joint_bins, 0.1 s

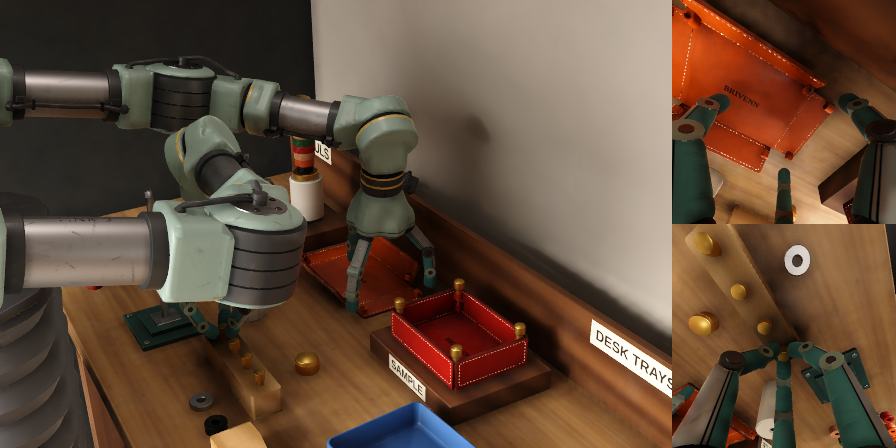R joints 77 -1 -92 95 -139 109 110, 400 99 55, 0 0 -100, -65 76 0, 11, tips 0 -13 148, 12 6 148, -11 6 148. L joints 78 14 -86 46 -136 104 -19, 644 181 33, -2 9 -100, 95 -31 -5, 132, tips 0 74 147, 64 -37 147, -64 -37 147. Torso joints 361. Base. Camera 275 -928 686, 24 87 -43, 96 -29 -4

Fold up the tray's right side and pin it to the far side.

128 128 128 128 128 128 128 0 128 131 126 124 126 125 132 125 125 127 128 128 126 128 126 128 235 128 126 128 127 129 128 129 129 128 128 128 128 128
